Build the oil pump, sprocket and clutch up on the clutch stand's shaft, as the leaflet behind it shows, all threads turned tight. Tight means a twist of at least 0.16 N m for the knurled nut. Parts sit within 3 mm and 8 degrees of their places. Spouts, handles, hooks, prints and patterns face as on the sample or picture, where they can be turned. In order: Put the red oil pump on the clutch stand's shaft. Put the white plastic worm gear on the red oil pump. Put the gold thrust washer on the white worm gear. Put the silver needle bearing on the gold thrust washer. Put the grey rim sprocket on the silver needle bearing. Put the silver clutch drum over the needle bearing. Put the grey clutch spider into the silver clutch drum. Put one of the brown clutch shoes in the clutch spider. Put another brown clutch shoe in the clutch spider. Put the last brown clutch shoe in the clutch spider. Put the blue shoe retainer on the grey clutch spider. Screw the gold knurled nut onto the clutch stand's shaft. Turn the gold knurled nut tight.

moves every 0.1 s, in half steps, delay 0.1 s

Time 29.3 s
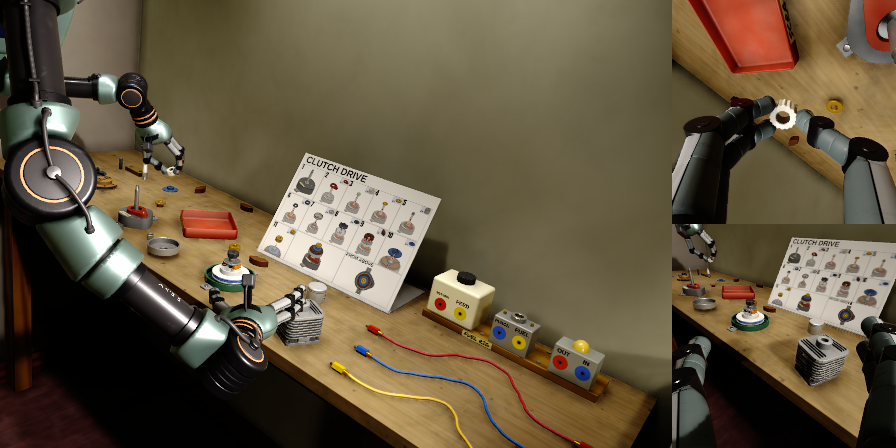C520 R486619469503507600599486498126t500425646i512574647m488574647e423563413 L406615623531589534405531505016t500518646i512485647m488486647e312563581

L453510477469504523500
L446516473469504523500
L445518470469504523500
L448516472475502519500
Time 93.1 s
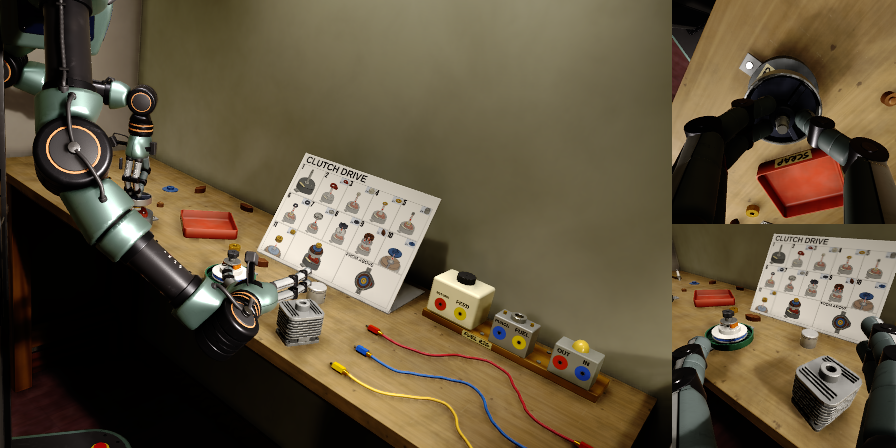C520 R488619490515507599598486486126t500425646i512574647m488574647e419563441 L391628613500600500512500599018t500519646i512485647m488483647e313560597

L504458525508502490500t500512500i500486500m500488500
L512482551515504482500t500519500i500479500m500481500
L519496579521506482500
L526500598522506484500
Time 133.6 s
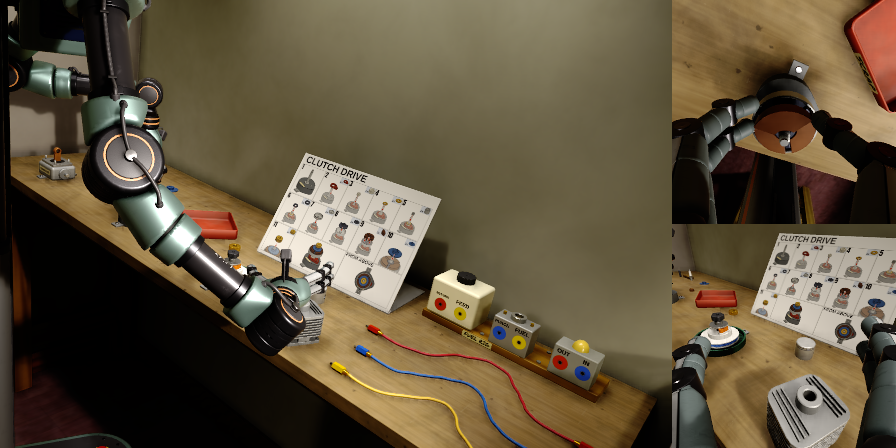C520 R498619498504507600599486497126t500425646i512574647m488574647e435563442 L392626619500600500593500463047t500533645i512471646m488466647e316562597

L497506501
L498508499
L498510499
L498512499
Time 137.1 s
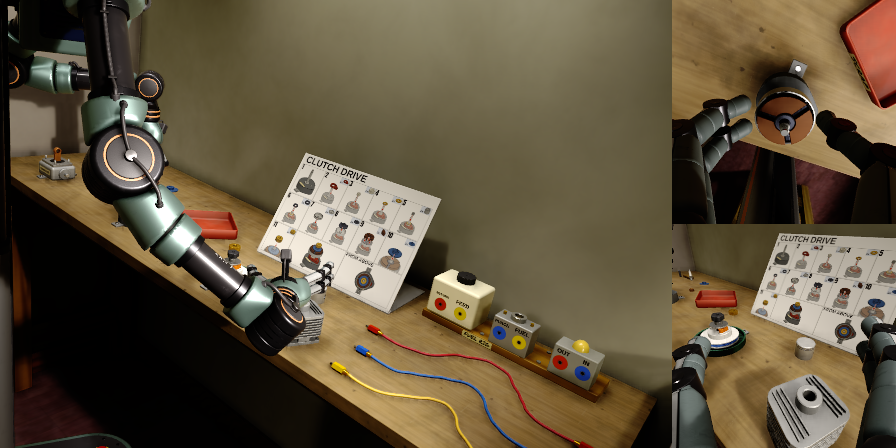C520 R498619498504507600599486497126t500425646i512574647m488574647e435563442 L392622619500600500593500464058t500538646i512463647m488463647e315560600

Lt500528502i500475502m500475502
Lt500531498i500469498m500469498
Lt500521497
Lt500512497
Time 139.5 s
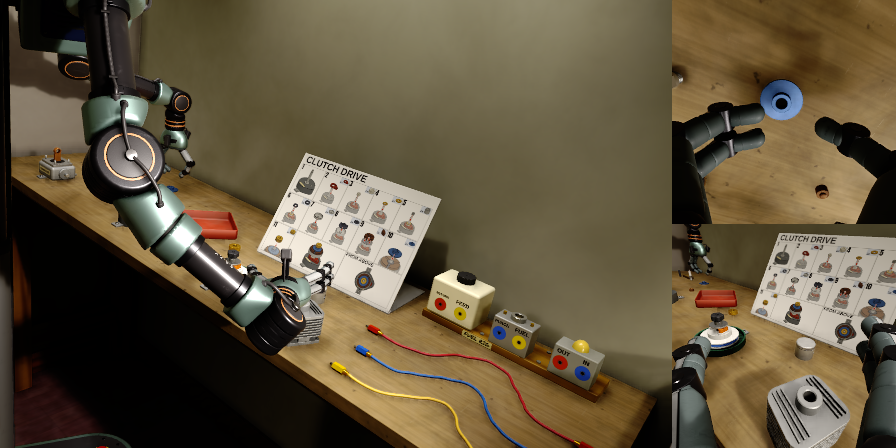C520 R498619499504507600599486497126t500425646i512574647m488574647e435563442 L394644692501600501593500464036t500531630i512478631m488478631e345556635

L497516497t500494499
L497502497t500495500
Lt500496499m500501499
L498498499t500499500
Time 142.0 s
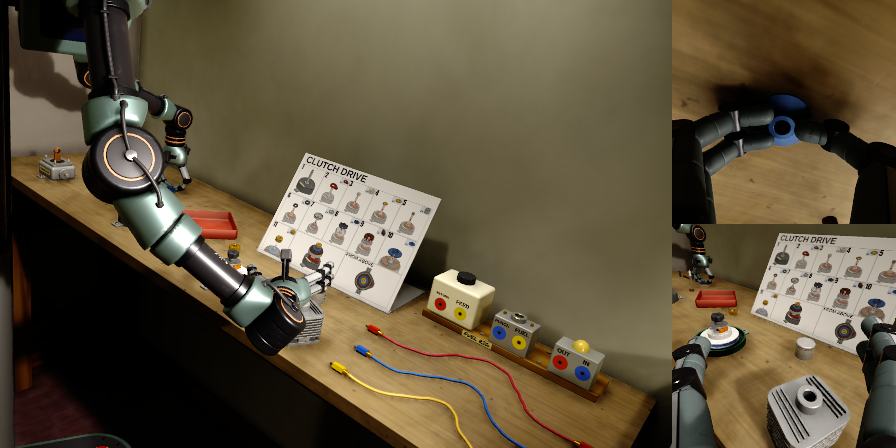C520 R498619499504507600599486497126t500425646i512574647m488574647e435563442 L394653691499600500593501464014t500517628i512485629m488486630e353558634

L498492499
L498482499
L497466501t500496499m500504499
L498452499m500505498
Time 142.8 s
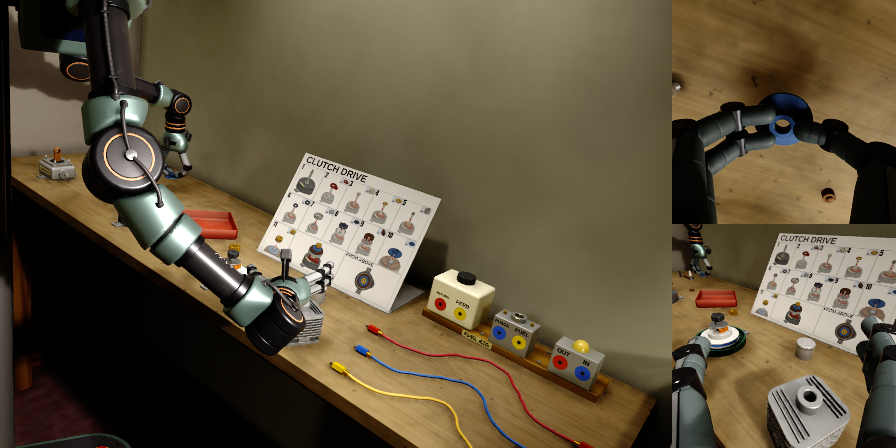C520 R498619498504507600599486497126t500425646i512574647m488574647e435563442 L394640692502600507589501455013t500516629i512485631m488486631e339554635

L507462498521532495500
L507462498521530495500
L509464499520528496500
L509464499522530499500
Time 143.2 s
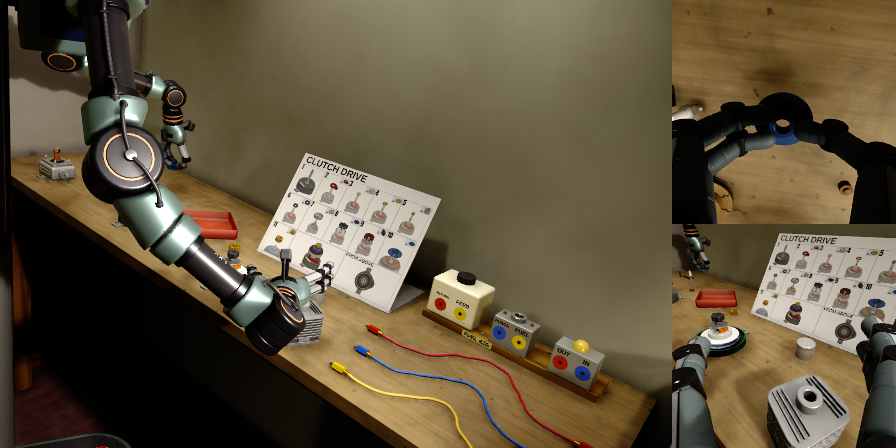C520 R498619499504507600599486497126t500425646i512574647m488574647e435563442 L396632692508597521577507437013t500516629i512485631m488486631e330550636

L511466498522530499500
L513466500522528499500
L515466501522528499500
L516468501523528502500
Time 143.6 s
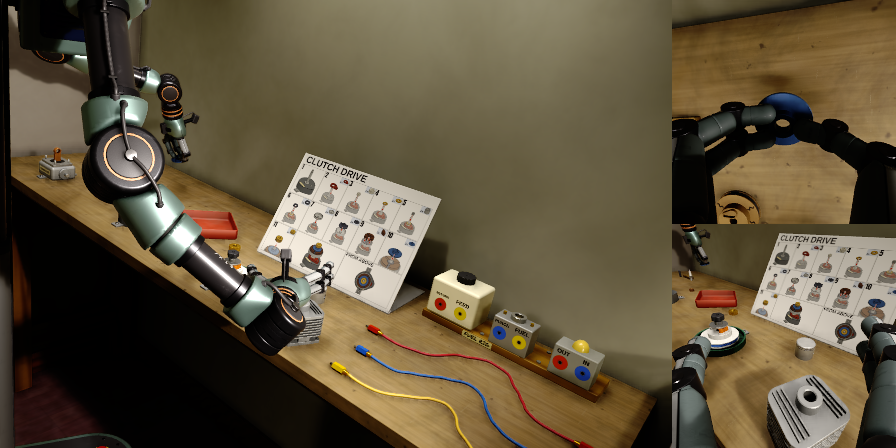C520 R498619499504507600599486497126t500425646i512574647m488574647e435563442 L399625692515593534563518424013t500516629i512485631m488486631e324546636

L517470500524528504500i500504497
L517472500524526504500
L516474501524526504500
L516476501526526505500
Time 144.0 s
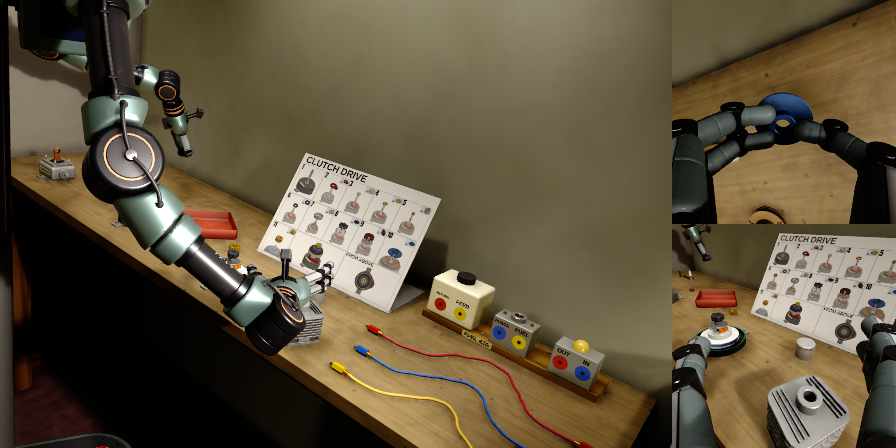C520 R498619499504507600599486497126t500425646i512574647m488574647e435563442 L403619693520587546546533418013t500516629i512485630m488486631e322545635

L518476502521522505500
L520474503516514503500
L516480501508508501500
hold
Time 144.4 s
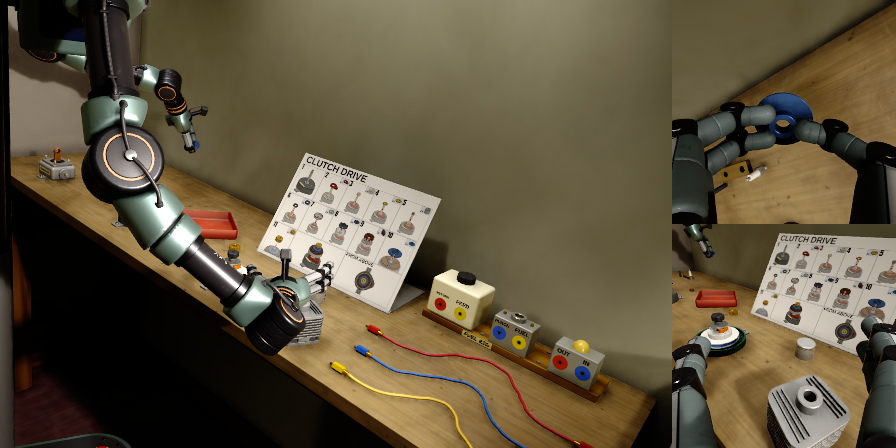C520 R498619498504507600599486497126t500425646i512574647m488574647e435563442 L407615694523581553535544417013t500516629i512485630m488486631e322547634

hold
hold
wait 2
B500499501
B500493505
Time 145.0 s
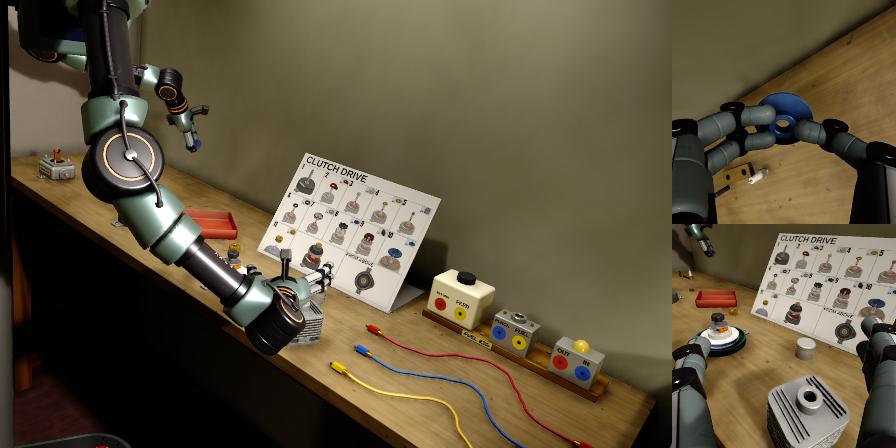C520 R498619499504507600599486497126t500425646i512574647m488574647e435563442 L407615694524581553535544417013t500516629i512485630m488486631e322546634

B499482511
B498470519
L501492490502500501500 B498459526
B498451531
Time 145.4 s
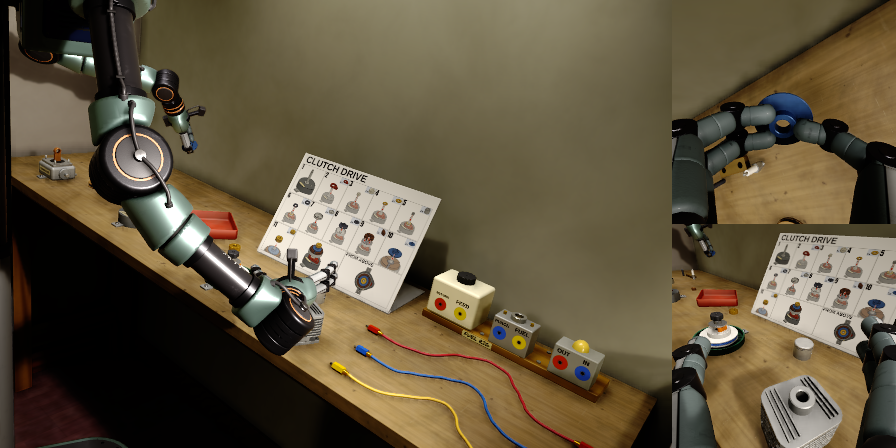C520 R502619497500508600599485501126t500425646i512574647m488574647e444563436 L404616689521581554538544419013t500516629i512485630m488486631e321546621

B498443536
B499437540
B499433543
B499431545
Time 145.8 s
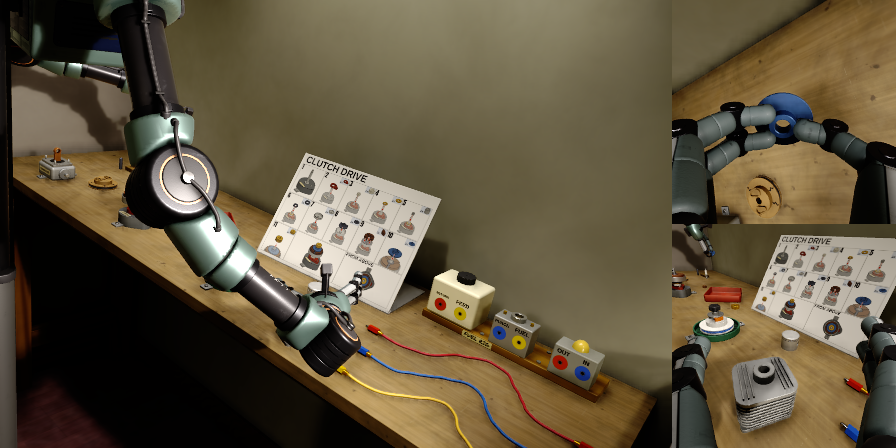C520 R516619488489507599598486512126t500425646i512574647m488574647e465563422 L397615668515581556547544424013t500516629i512485630m488486631e323547592

B499432545
B499435543
B498439540
B498445535
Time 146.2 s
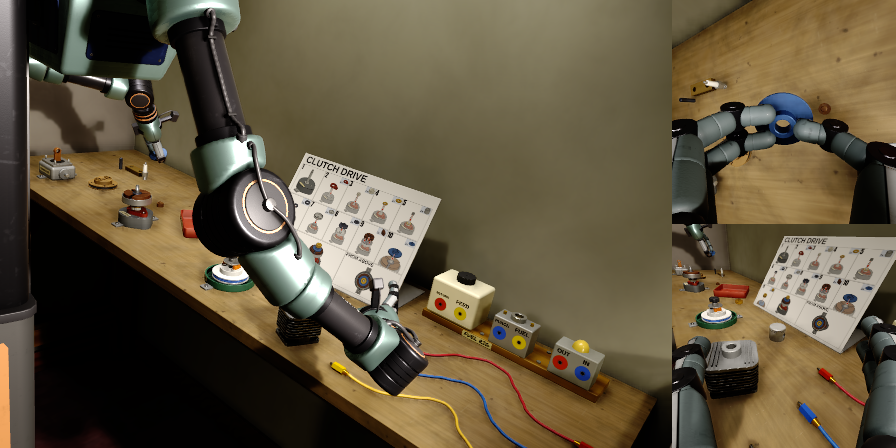C520 R532619482476507597596486525126t500425646i512574647m488574647e490563410 L392615644508581558556545430013t500516629i512485630m488486631e327547561

B499451531
B499461525
B499472519
B499484511
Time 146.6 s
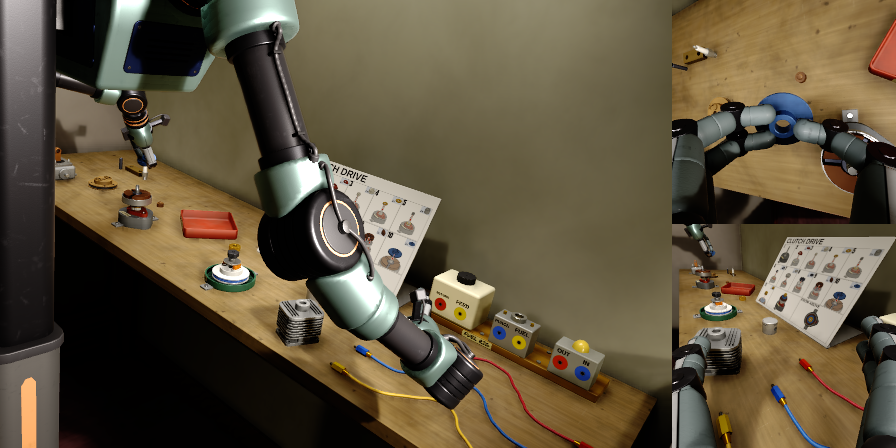C520 R544619478468507595593486533126t500425646i512574647m488574647e506563404 L390614628503581559562545435013t500516629i512485630m488486631e332547541

hold
hold
hold
hold
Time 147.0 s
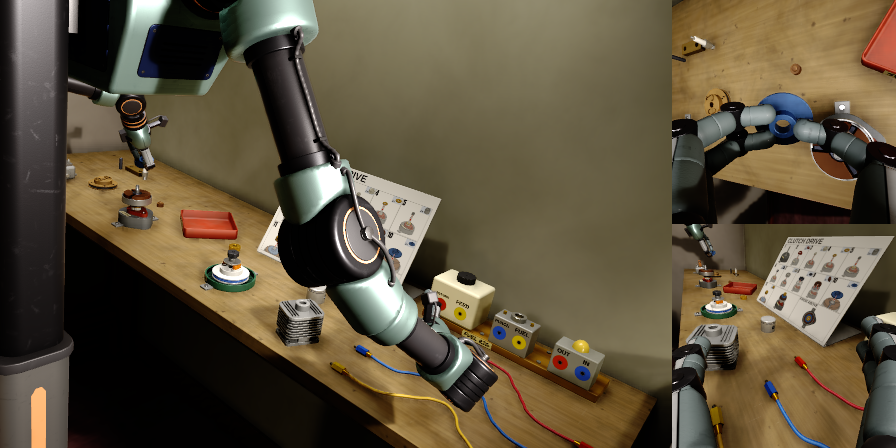C520 R545619479467507594593486534126t500425646i512574647m488574647e507563403 L389615627502581558563544436013t500516629i512485630m488486631e332546540

hold
hold
L501498490485496499500
L499506489469492498500
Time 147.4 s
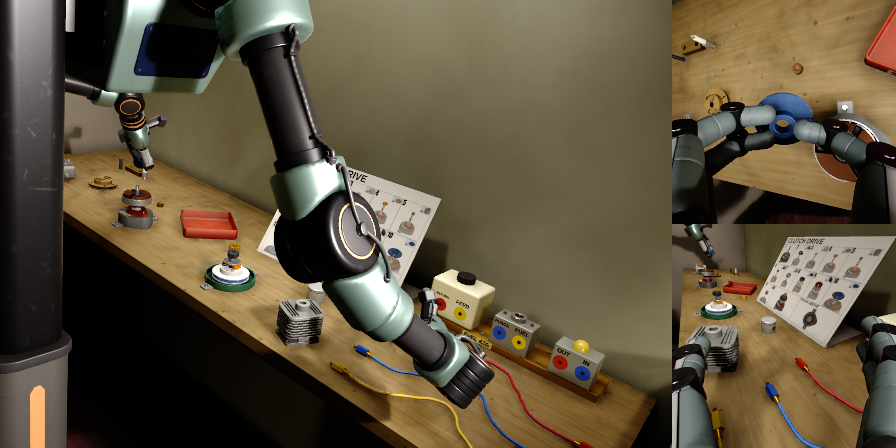C520 R545619478467507594593486534126t500425646i512574647m488574647e507563403 L389615627502582558563544436013t500516629i512485630m488486631e332546541

L498510487461490495500
L500514483461490495500
L502514477461490497500t500497499i500505497m500505497
L503516472460490499500
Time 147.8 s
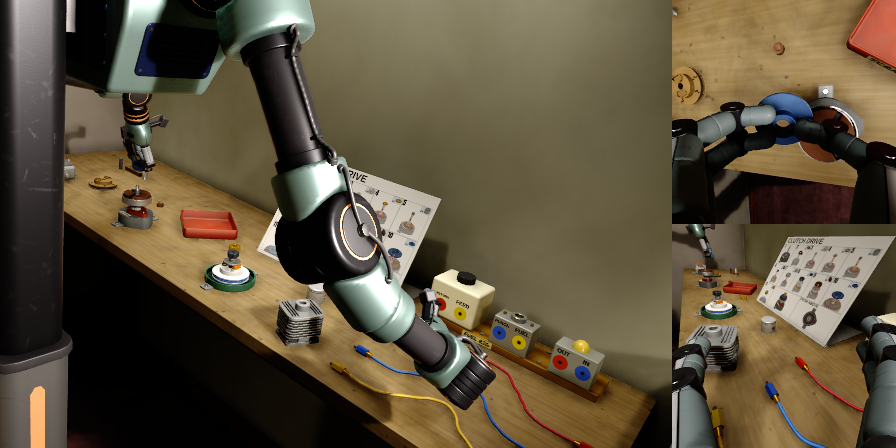C520 R545619479467507594593486534126t500425646i512574647m488574647e508563403 L389618623501594534569524431013t500516629i512485630m488486631e337547546

L504516470462488500500
L504516470464488500500
L504518470470492500500
L503520472478496501500
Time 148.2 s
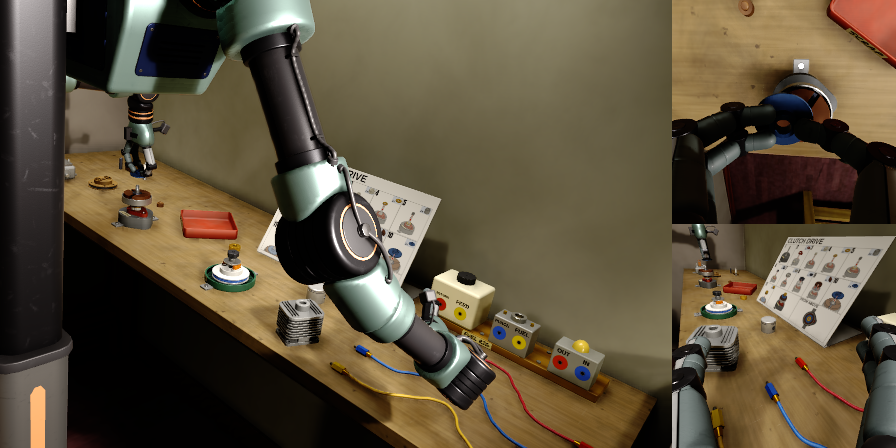C520 R545619478467507594593486534126t500425646i512574647m488574647e507563403 L390622617500600507574505433013t500517629i512486630m488486630e345552549

L501512479
L499502491497498501500
hold
hold
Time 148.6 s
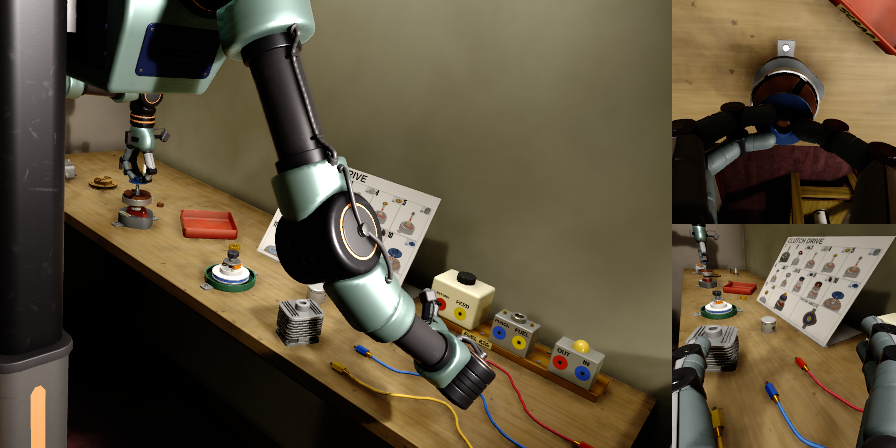C520 R545619478467507594593486534126t500425646i512574647m488574647e507563403 L391625613499600500575501434013t500517629i512486630m488486630e347553548

L498498495
L498500493
L498506495
L497514497
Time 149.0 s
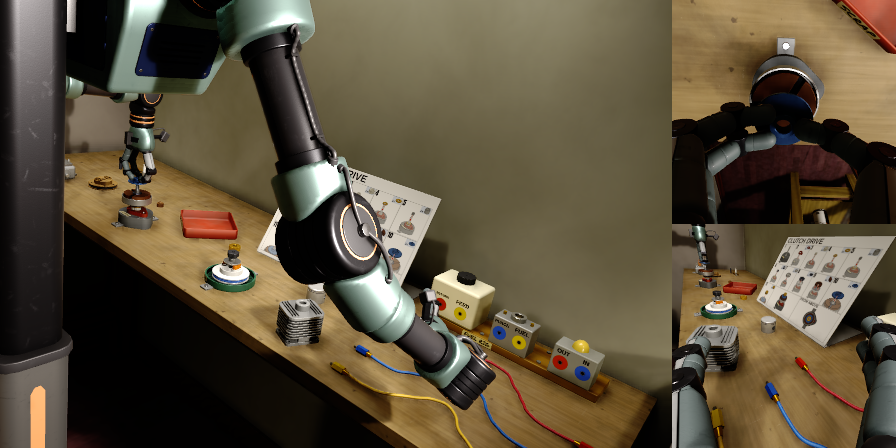C520 R545619478467507594593486534126t500425646i512574647m488574647e507563403 L391625613499600500575501434013t500517629i512486630m488486630e347553548

L499516497
L501514498
L498512499
L498512499
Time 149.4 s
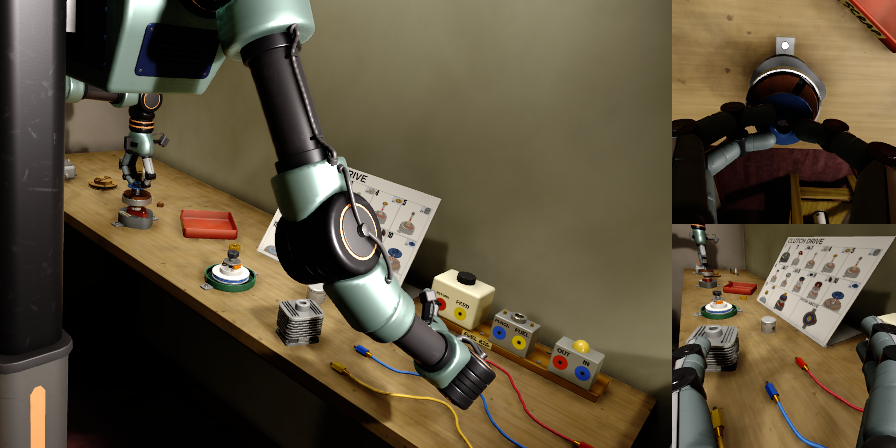C520 R545619478467507594593486534126t500425646i512574647m488574647e507563403 L391628613499600500575501434013t500517629i512486630m488486630e348555547

L498512499
L499510497
L499508497
L499506497
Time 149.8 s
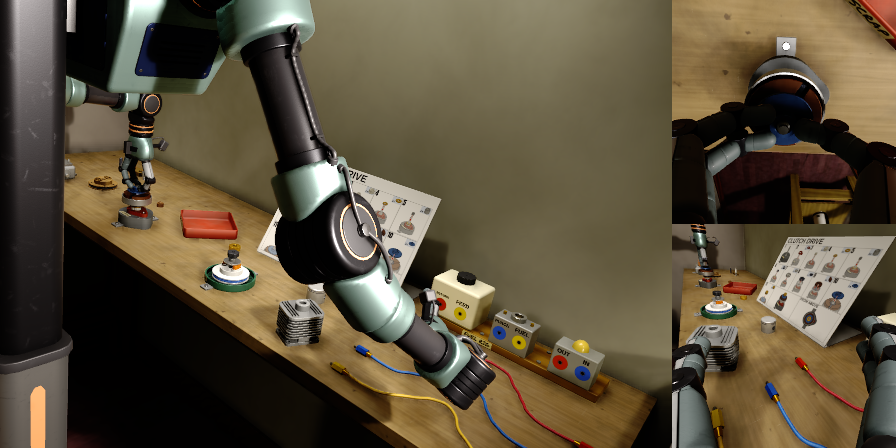C520 R545619478467507594593486534126t500425646i512574647m488574647e507563403 L391631613499600500575501434013t500517629i512486630m488486630e350556546

L498504499
hold
hold
L499498497t500497499i500503498m500503498
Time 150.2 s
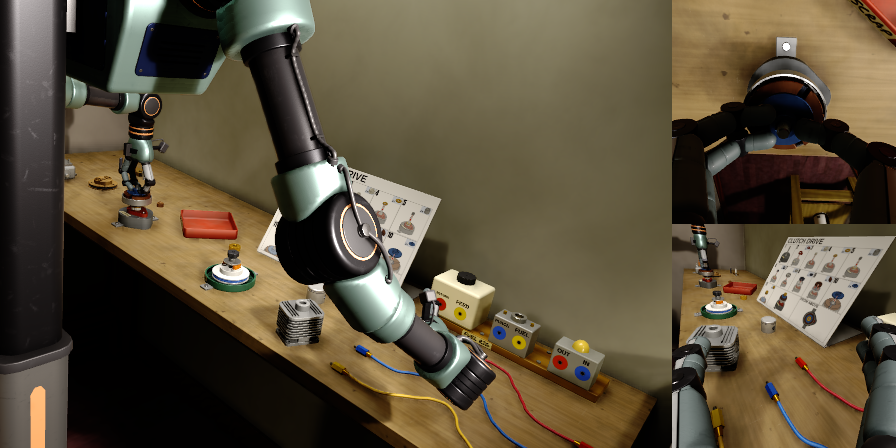C520 R545619478467507594593486534126t500425646i512574647m488574647e507563403 L391632613499600500575501434013t500517629i512486630m488487630e350556546

L499494497t500499500i500501500m500501500
L499488497t500501500i500499500m500499500
L499478497t500502500i500498500m500498500
L498456499t500504500i500496500m500497500
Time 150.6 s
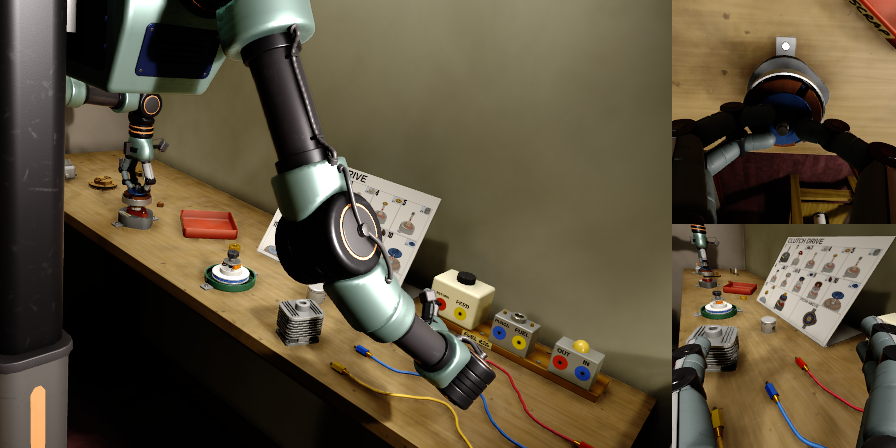C520 R545619479467507594593486534126t500425646i512574647m488574647e507563403 L391630613499600500575501434016t500518630i512485630m488485630e349555547

L503442499501500498500t500507500i500493500m500492500
L520454490510494497500t500509500i500491500m500490500
L542480483516486497500t500506500
L566494474518482496500i500495500m500495500
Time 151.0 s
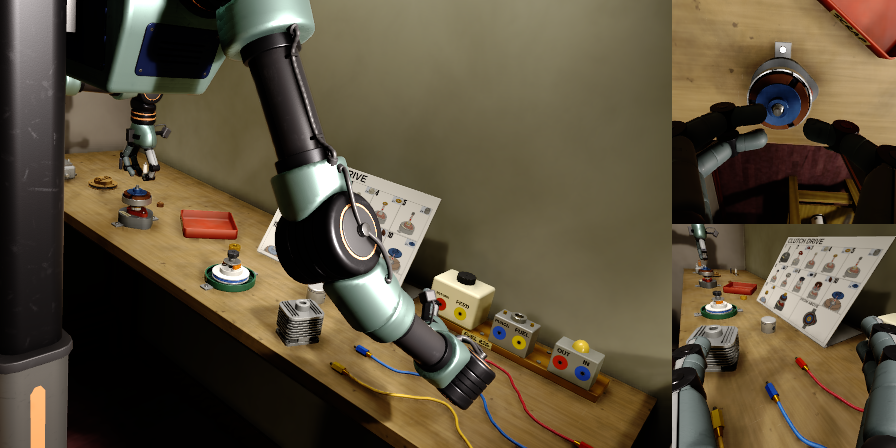C520 R545619478467507594593486534126t500425646i512574647m488574647e507563403 L395622611500600507578504438032t500526630i512477630m488477631e345553546

L584498470517482493500
L594502467516484491500
L596504468512484489500
L596506468508484488500
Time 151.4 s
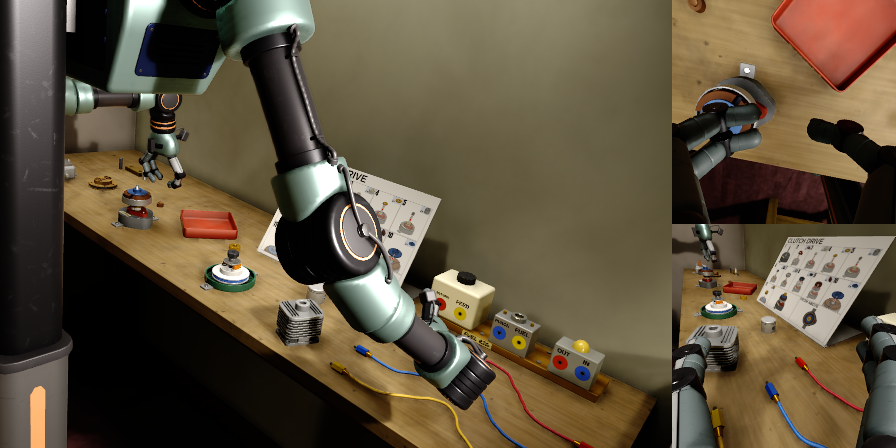C520 R545619478467507594593486534126t500425646i512574647m488574647e507563403 L414622605505598518586505449036t500527630i512474630m488474631e357564537

L596510468504484489500
L596512468499484489500
L595514469494484492500
L595516469491484495500
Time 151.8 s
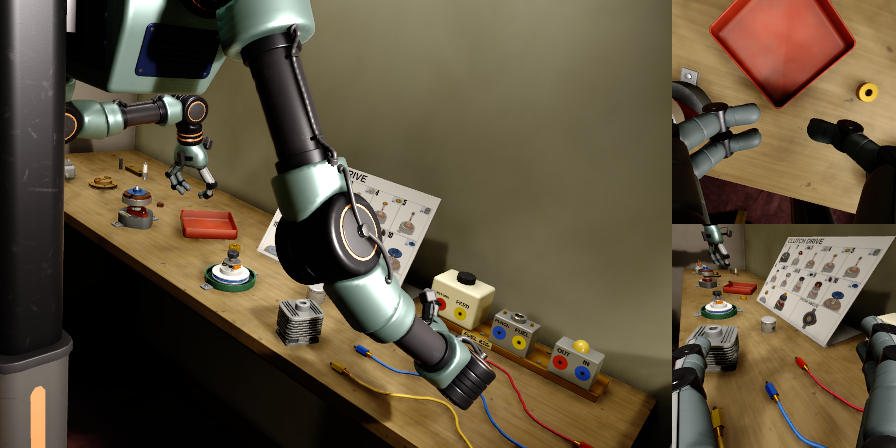C520 R545619478467507594593486534126t500425646i512574647m488574647e507563403 L435625599510598518591499460036t500527630i512474630m488474631e376572529

L593520471488484498500
L588530473487484502500
L582542476486484504500
L569560479485482507500
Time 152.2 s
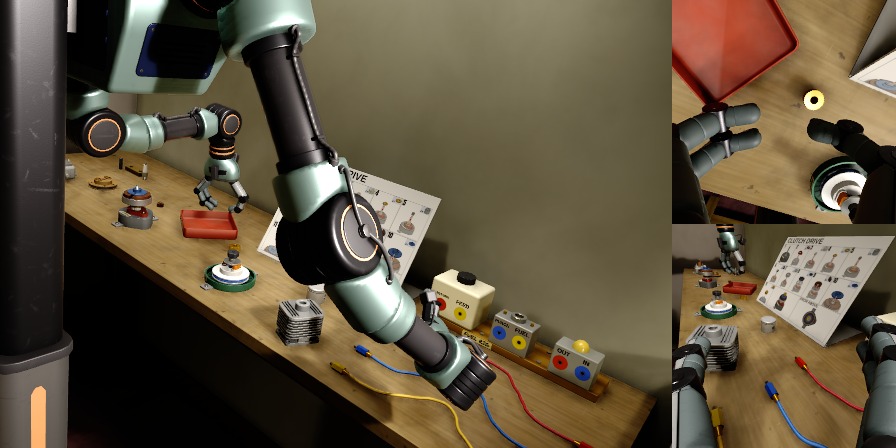C520 R545619478467507594593486534126t500425646i512574647m488574647e507563403 L454632593507599510596496471036t500527630i512474630m488474631e398572527

L549572485484482509500
L526566492487488508500
L510554497492492506500
L498532499
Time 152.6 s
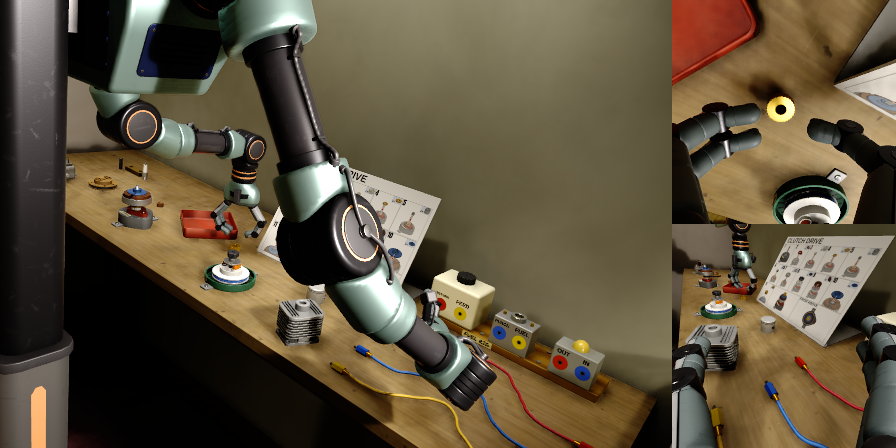C520 R546619478467507594593486534126t500425646i512574647m488574647e507563403 L462646591500600501598500481036t500527630i512474630m488474631e410567533

L496510499500498500500
hold
hold
hold
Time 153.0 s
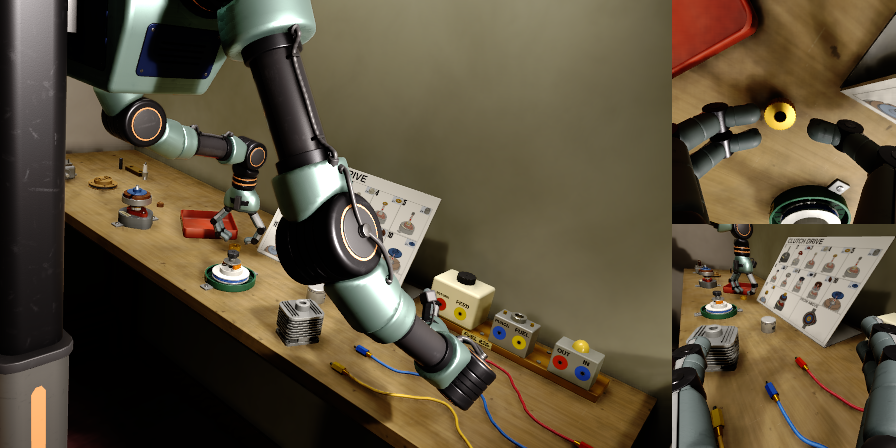C520 R545619478467507594593486534126t500425646i512574647m488574647e507563403 L461647591500600501598500482036t500527630i512474630m488474631e410567534

hold
L497498501
L495498502
hold
hold
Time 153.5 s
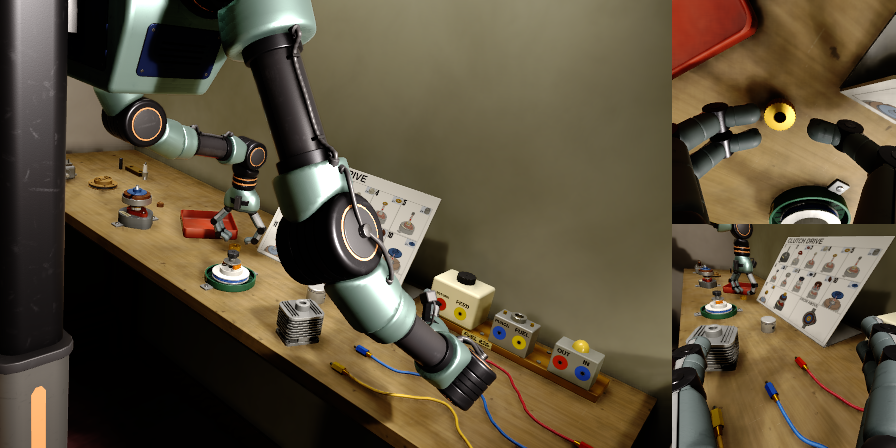C520 R545619478467507594593486534126t500425646i512574647m488574647e507563403 L461647591500600501598500482036t500527630i512474630m488474631e410567534

hold
L497504497
L497510497
L497518497
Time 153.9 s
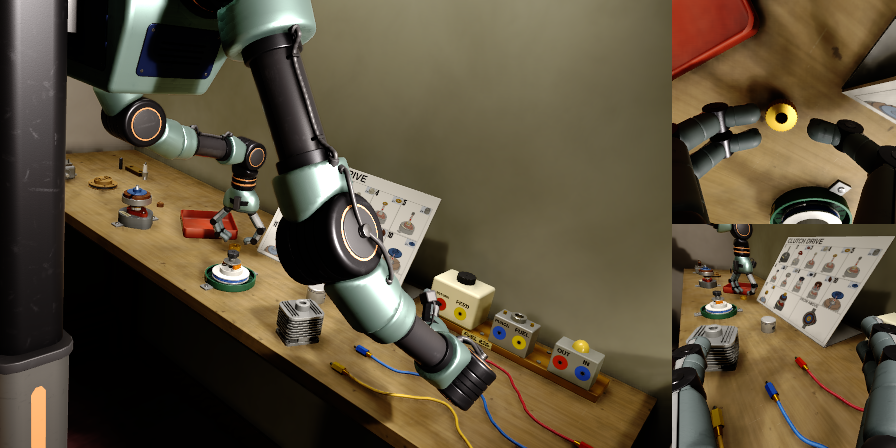C520 R545619478467507594593486534126t500425646i512574647m488574647e507563403 L461648591500600501598500482036t500527630i512474630m488474631e410567534

L496522499
L496520499
L498516499
L498508499
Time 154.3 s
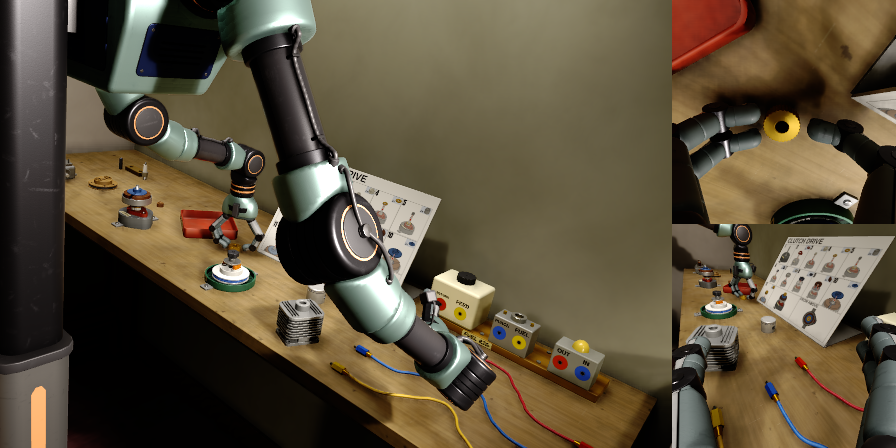C520 R545619478467507594593486534126t500425646i512574647m488574647e507563403 L461653591500600501598500482036t500527630i512474630m488474631e411566535

hold
hold
Lt500494500i500505500m500505500
hold
Lm500505500
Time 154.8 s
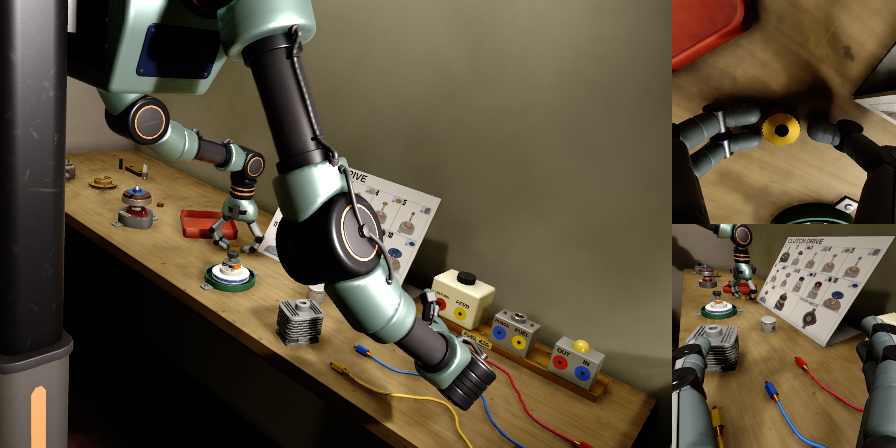C520 R545619478467507594593486534126t500425646i512574647m488574647e507563403 L461653591500600501598500482031t500524630i512476630m488476631e411566535

Lt500497500i500505500m500505500
Li500505500m500505500
Lt500498500m500501500
Lt500500499i500501500m500502499
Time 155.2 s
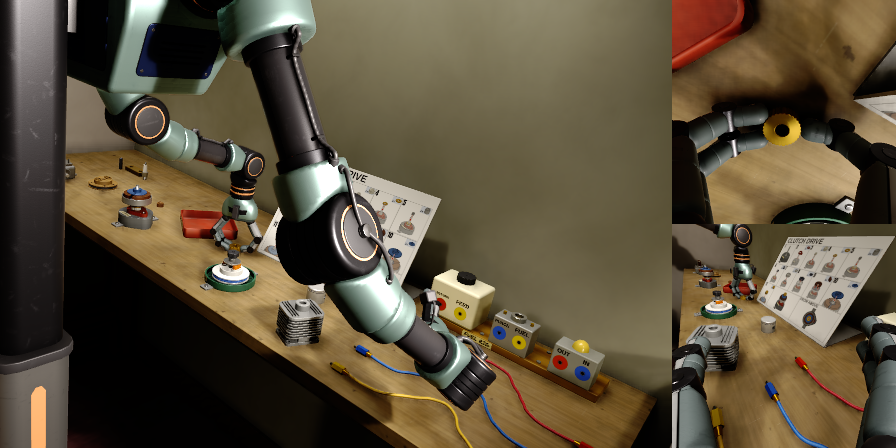C520 R545619478467507594593486534126t500425646i512574647m488574647e507563403 L461653591500600501598500482023t500521630i512481631m488481631e411566535

Lt500495496i500504498m500505497
Lt500491494i500508496m500509496
Lt500493496i500506497m500507497
L498494499t500492497i500508497m500508497
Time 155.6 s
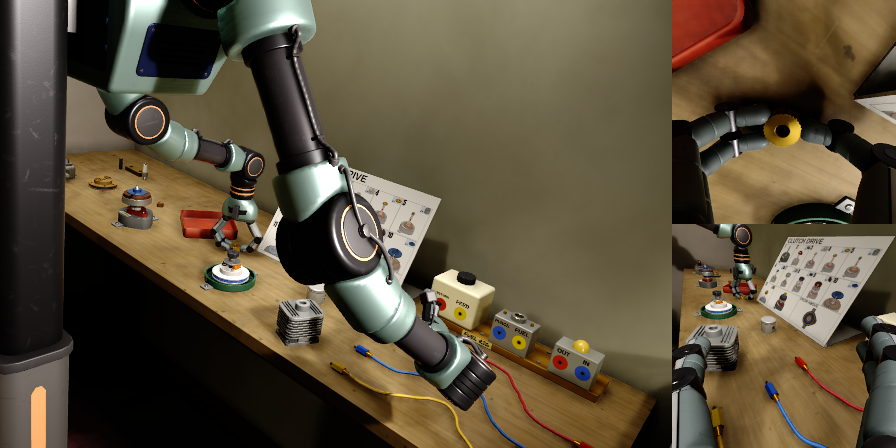C520 R545619478467507594593486534126t500425646i512574647m488574647e507563403 L461653591500600501598500482021t500520628i512482630m488482630e411566535

L498486499m500509497
L498472499t500491497
L496454499i500508496m500509496
L489436501501496496500t500491496
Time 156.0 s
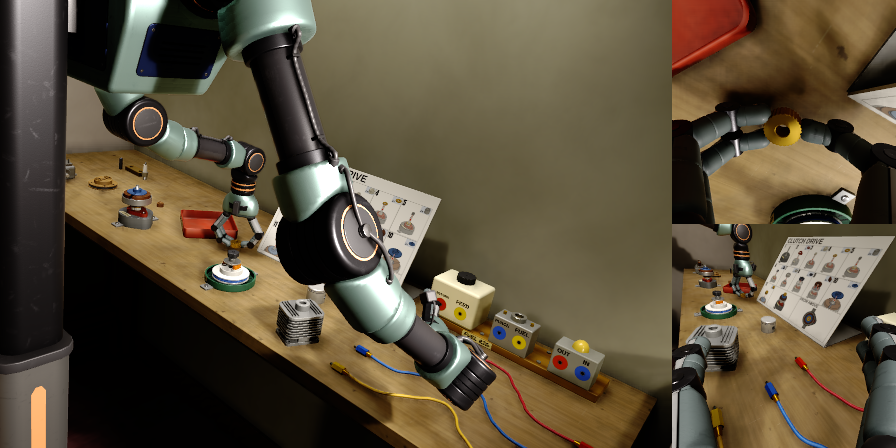C520 R545619478467507594593486534126t500425646i512574647m488574647e507563403 L461648591500600501598500482021t500520629i512482631m488482631e409567533

L477420505507486492500t500490496i500510495m500511495
L456416510513480487500t500489495i500511494m500512494
L433426517515476486500
L414444523515474488500
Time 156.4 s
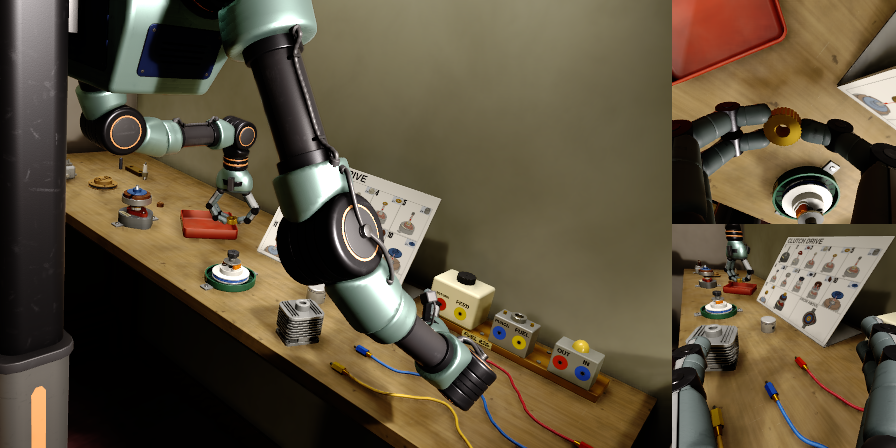C520 R545619478467507594593486534126t500425646i512574647m488574647e507563403 L453632593507599509600494494020t500520629i512482631m488482631e397572527

L404464528514474490500
L400478531511474493500
L400486533506474496500
L402488534502476501500
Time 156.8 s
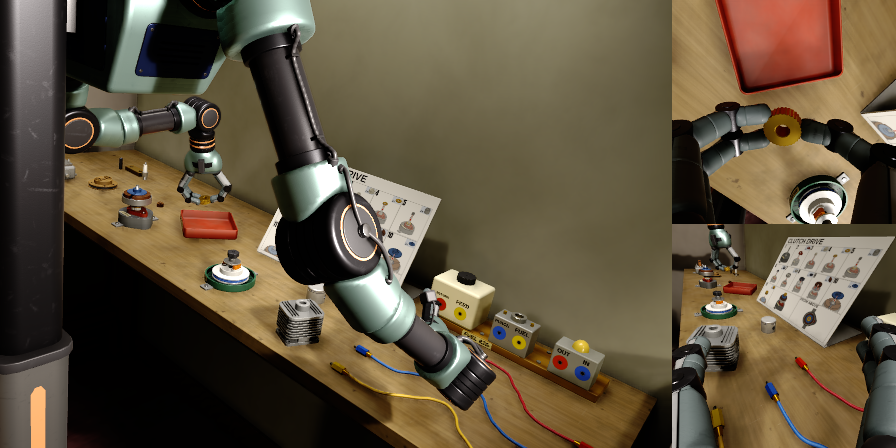C520 R545619478467507594593486534126t500425646i512574647m488574647e507563403 L433626600510598519598488512020t500520629i512482631m488482631e374572529

L400490531497476503500
L398492532492474504500
L400494533488474504500
L400496533484474505500
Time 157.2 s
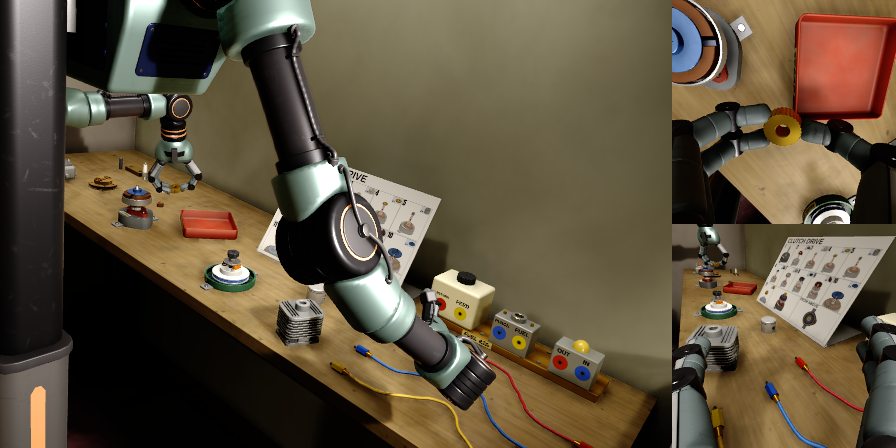C520 R545619478467507594593486534126t500425646i512574647m488574647e508563403 L412625606504599515595492531020t500520629i512482631m488482631e357564538

L402496532479474505500
L412498529480476504500
L430500525485482501500
L455500514491490501500
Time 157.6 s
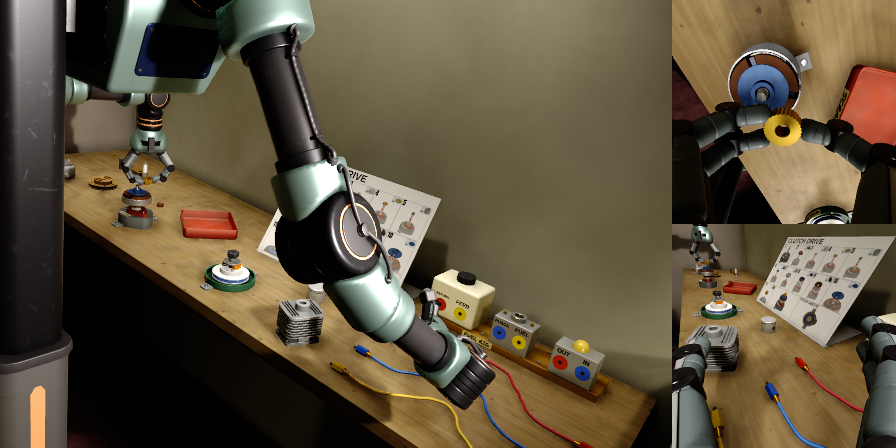C520 R545619479467507594593486534126t500425646i512574647m488574647e508563403 L393625613500600502588499547020t500520629i512482631m488482631e348554547

L480498504
L494498498
hold
hold
